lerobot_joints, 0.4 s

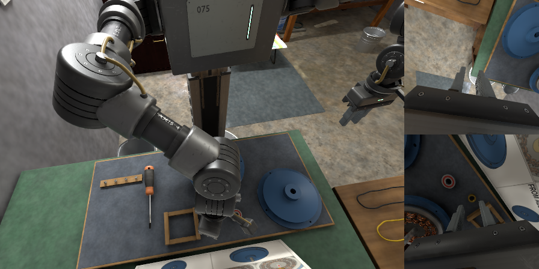R joints 102 10 -125 80 -59 17 -79, 587 -143 80, -1 -1 -100, 87 -49 0, 35. L joints 121 47 -120 128 -72 13 -12, 426 315 194, 0 -1 -100, 1 -100 1, 28. Torso joints 774. Base. Camera 714 -180 672, -58 9 -81, 21 98 -4
{"right_j1.pos": 101.7, "right_j2.pos": 10.1, "right_j3.pos": -125.2, "right_j4.pos": 80.3, "right_j5.pos": -59.5, "right_j6.pos": 16.9, "right_j7.pos": -79.4, "right_grip.pos": 31, "left_j1.pos": 121.1, "left_j2.pos": 46.9, "left_j3.pos": -119.8, "left_j4.pos": 127.8, "left_j5.pos": -72.1, "left_j6.pos": 12.5, "left_j7.pos": -11.9, "left_grip.pos": 26, "t1.pos": 774.0, "forward.pos": 0.0, "left.pos": 0.0, "turn_left.pos": 0.0}

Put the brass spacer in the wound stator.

{"right_j1.pos": 98.6, "right_j2.pos": 9.4, "right_j3.pos": -126.1, "right_j4.pos": 78.2, "right_j5.pos": -57.8, "right_j6.pos": 15.1, "right_j7.pos": -80.0, "right_grip.pos": 31, "left_j1.pos": 121.1, "left_j2.pos": 46.9, "left_j3.pos": -119.8, "left_j4.pos": 127.8, "left_j5.pos": -72.1, "left_j6.pos": 12.6, "left_j7.pos": -11.9, "left_grip.pos": 26, "t1.pos": 774.0, "forward.pos": 0.0, "left.pos": 0.0, "turn_left.pos": 0.0}
